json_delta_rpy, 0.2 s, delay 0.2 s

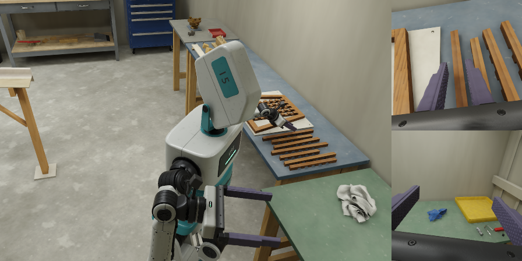R 392 -354 492, 90 43 -7, 43 -90 -1, 128. L 246 741 53, 57 58 -58, 72 -70 0, 30. Base. Camera 463 -918 1130, -37 72 -58, 88 48 4

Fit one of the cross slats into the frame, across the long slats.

{"left": {"position": {"x": -0.7, "y": 0.4, "z": -10.4}}}
